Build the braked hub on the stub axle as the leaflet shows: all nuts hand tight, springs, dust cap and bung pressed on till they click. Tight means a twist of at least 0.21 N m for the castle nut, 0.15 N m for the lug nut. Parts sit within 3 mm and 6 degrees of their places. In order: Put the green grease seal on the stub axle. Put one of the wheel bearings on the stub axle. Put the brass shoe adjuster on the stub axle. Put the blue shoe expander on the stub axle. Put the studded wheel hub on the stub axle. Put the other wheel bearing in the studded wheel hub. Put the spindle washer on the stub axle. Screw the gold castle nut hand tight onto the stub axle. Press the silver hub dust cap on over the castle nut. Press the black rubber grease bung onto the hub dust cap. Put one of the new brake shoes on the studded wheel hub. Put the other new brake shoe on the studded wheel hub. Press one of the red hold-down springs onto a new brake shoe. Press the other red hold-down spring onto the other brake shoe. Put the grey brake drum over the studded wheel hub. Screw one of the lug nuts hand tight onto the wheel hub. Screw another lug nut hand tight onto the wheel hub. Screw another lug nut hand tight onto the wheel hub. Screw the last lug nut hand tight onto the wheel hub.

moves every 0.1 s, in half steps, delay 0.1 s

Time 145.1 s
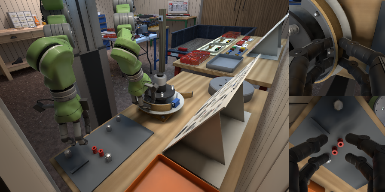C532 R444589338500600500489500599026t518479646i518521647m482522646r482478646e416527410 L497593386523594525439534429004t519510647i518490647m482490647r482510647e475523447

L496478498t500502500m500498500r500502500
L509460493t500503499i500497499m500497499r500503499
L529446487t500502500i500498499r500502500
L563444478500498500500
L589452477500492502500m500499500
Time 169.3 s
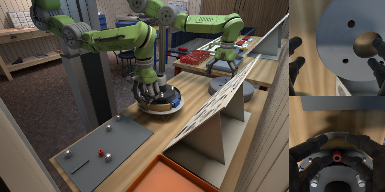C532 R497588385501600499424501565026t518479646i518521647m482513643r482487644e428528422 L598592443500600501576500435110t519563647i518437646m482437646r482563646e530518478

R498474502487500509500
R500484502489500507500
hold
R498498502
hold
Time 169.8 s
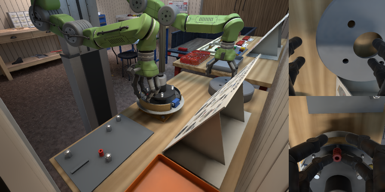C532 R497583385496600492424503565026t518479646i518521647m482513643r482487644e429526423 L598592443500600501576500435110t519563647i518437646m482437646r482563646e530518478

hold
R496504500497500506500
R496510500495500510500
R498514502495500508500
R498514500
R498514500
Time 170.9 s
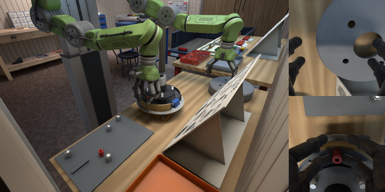C532 R497588385492599489424501565026t518479646i518521647m482512643r482488643e431527423 L598592444500600500576500435110t519563647i518437646m482437646r482563646e530518478

hold
R494494497506500497500
R494488497511500491500
R494486495518500486500
R494488497522500482500
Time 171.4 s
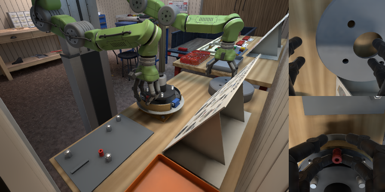C532 R497588385493599492424500565026t518479646i518521647m482512643r482488643e430527422 L598592443500600500576500435110t519563647i518437646m482437646r482563646e530518478

R496492498515500488500
R498496500507500495500
hold
hold
R498500502496500504500
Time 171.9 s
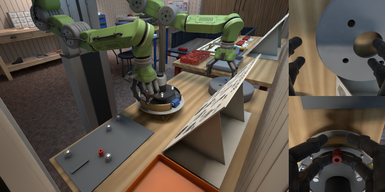C532 R496586385502600504424499565026t518479646i518521647m482512643r482488643e428528421 L598592443500600501576500435110t519563647i518437646m482437646r482563646e530518478

R498502502493500505500
R498506502
R498512500
R498514502
R498514502
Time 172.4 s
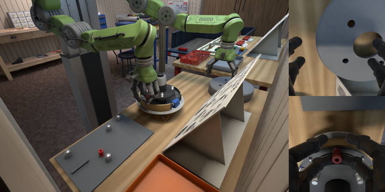C532 R496587385500600501424499565026t518479646i518521647m482512643r482488643e428528421 L598592443500600501576500435110t519563647i518437646m482437646r482563646e530518478

R498512500
R496510500
R496506500
hold
hold
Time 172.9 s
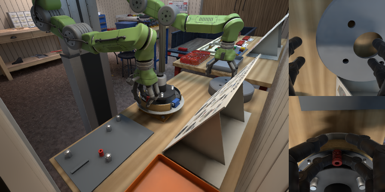C532 R497590385500600501424500565026t518479646i518521647m482512642r482488643e428529421 L598592444500600500576500435110t519563647i518437646m482437646r482563646e530518478

R496496500504500496500
R496490500511500491500
R496488498520500486500
R498488498522502482500
R498492500515502488500
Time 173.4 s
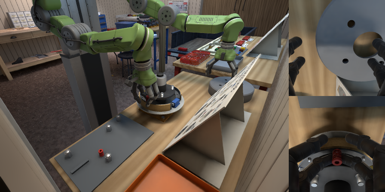C532 R496589385505600508424499565026t518479646i518521647m482512642r482488643e427529420 L598592443500600501576500435110t519563647i518437646m482437646r482563646e530518478

R498496502507500495500
hold
R498500500
R498500500
R502500504501500494500
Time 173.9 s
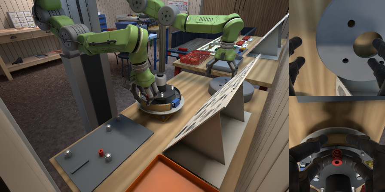C532 R497588385511598515424498565026t518479646i518521647m482512642r482488643e426529419 L598592443500600501576500435110t519563647i518437646m482437646r482563646e530518478

R503502506501500490500
R501506506
R498510502
hold
R498502500
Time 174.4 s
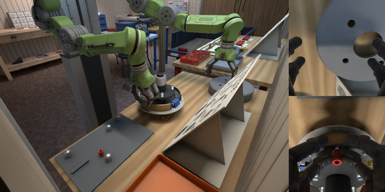C532 R498589386515598516424501565026t518479646i518521647m482512642r482488643e425531420 L598592443500600501576500435110t519563647i518437646m482437646r482563646e530518478

hold
hold
R498502502
R498504502
R498506502
R498508502
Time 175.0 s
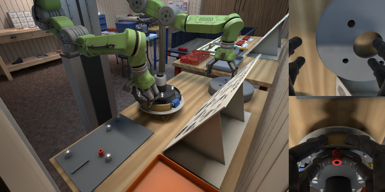C532 R498590386515598516424501565026t518479646i518521647m482512642r482488643e425531420 L598592443500600501576500435110t519563647i518437646m482437646r482563646e530518478

R498508500
R498508500500500498500
R498506500
R498504502
R498502502
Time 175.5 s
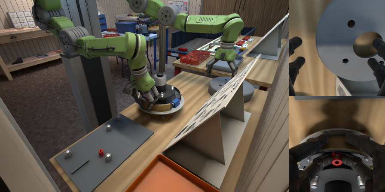C532 R498593386515598516424501565026t518479646i518521647m482512642r482488643e424532420 L598592443500600501576500435110t519563647i518437646m482437646r482563646e530518478

hold
hold
hold
Rm500497499r500503499
Rm500499500r500501500
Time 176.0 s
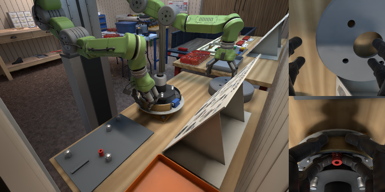C532 R498593386515598516424501565026t518479646i518521647m482512642r482488643e424532421 L598592443500600501576500435110t519563647i518437646m482437646r482563646e530518478

Rt500499500i500501500m500501500r500499500
Rt500498500i500502500m500502500r500498500
hold
Rm500502500r500498500
Rm500505502r500494502
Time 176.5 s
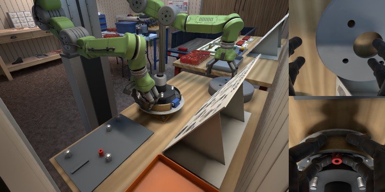C532 R498593386515598516424501565030t518477646i518523647m482514643r482486643e424532421 L598592443500600501576500435110t519563647i518437646m482437646r482563646e530518478

Rm500507503r500493503
Rm500507503r500493502
Rm500505502r500495501
R498496500500500502500r500497501
R496492500496500504500m500502501
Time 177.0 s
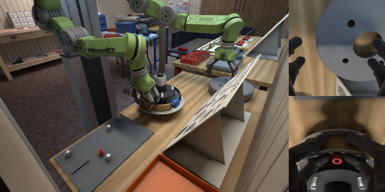C532 R498593386515598516424501565030t518477646i518523647m482521646r482478646e424532421 L598592443500600501576500435110t519563647i518437646m482437646r482563646e530518478

R496482500491500507500
R496474500487500513500m500501500
R498466498484500518500
R496464498482500520500
R496470498484500514500
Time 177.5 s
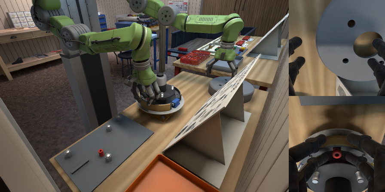C532 R497587385505600506424500565030t518477646i518523647m482523646r482477647e426530421 L598592443500600501576500435110t519563647i518437646m482437646r482563646e530518478

R498484500491500507500
hold
hold
R496498500
Rt500504500i500495500m500495500r500505500
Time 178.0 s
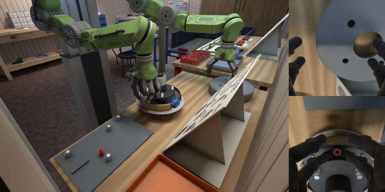C532 R497585385500600500424500565030t518477646i518523647m482523646r482477647e428527421 L598592443500600501576500435110t519563647i518437646m482437646r482563646e530518478

hold
Rt500504500i500495500r500505500
Rt500504500i500495500m500495500r500505500
Rt500504500i500495500m500495500r500505500
Rt500504500i500495500m500495500r500505500
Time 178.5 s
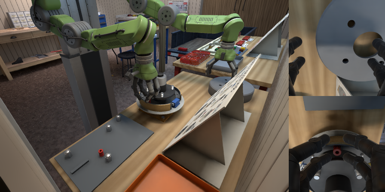C532 R497584385500600500424500565018t518483646i518517647m482517647r482483647e428527421 L598592443500600501576500435110t519563647i518437646m482437646r482563646e530518478

R498502500t500504500i500495500m500495500r500505500
Rt500504500i500495500m500495500r500505500
R496506500t500504500i500495500m500495500r500505500
R496510502t500504500i500495500m500495500r500505500
R498512502t500504500i500495500m500495500r500505500
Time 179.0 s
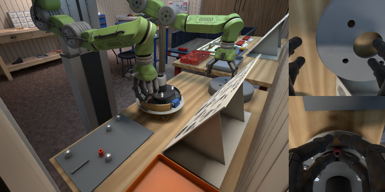C532 R496586385500600500424500565004t518489646i518510647m482510647r482490647e428528421 L598592443500600501576500435110t519563647i518437646m482437646r482563646e530518478

R498512502t500504500i500495500m500495500r500505500
R496516502502500502500t500504500m500499499
R496518502t501503498i500494497m500491496r500506497
R496520502t501514492i500477486m500475486r500523487
R496518504500500502500t500509495i500484491m500481491r500516492
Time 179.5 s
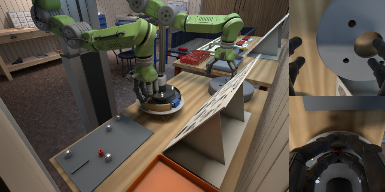C532 R497587385500600501424500565000t518493646i518505647m482510647r482495645e429528421 L598592443500600500576500435110t519563647i518437646m482437646r482563646e530518478

Rt500502499i500496498m500492498r500501500
R498514500t500500499i500497499m500494499r500499501
Ri500498499
R498506500t500500499i500499499m500496499r500497501
R498492500t500494501i500506500m500503500r500490502
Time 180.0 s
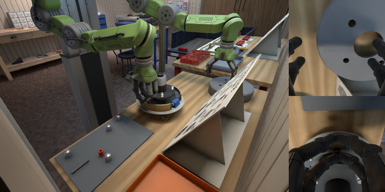C532 R496587385500600501424500565000t519492645i518505646m482509646r482497644e429528421 L598592444500600500576500435110t519563647i518437646m482437646r482563646e530518478

R491480493498514502500t500488501i500514501m500512501r500483502
R476472477498536500500t500487501i500516501m500514501r500483502
R454482461500562500500m500511501r500488501
R437500443500580500500t500497500m500505500
R429520432500588500500r500498500e479512488
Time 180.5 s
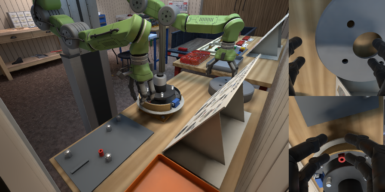C532 R491583379500600501447500585027t519478647i518521647m482522647r482479647e426528421 L598592443500600500576500435110t519563647i518437646m482437646r482563646e530518478

R427528428500590500500
R429530430500592502500m500499500r500501500
R431530431500592502500
R431530431498590502500
R429530432498590500500
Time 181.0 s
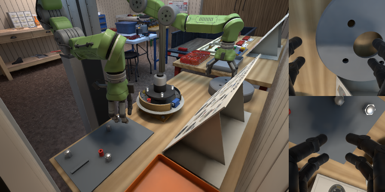C532 R473591360500600501526499597028t519478647i518522647m482522647r482478647e421532417 L598592443500600501576500435110t519563647i518437646m482437646r482563646e530518478

R428530434498590500500
R430530435498588500500
R439526444500576502500
R454518455500560502500
R473510473498538502500
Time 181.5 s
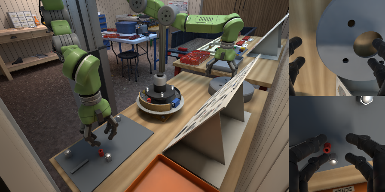C532 R457598343501600501585499553028t519478647i518522647m482522647r482478647e419537411 L598592443500600501576500435110t519563647i518437646m482437646r482563646e530518478

R487504489498516500500
hold
hold
hold
hold
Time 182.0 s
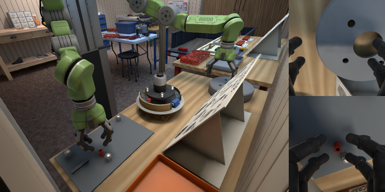C532 R454599341501600500590499543028t519478647i518522647m482522647r482478647e418538409 L598592443500600501576500435110t519563647i518437646m482437646r482563646e530518478

hold
R500498502
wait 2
R500500502
hold
R500502502
R500512502500498502500
R500522502500494502500
R498528502
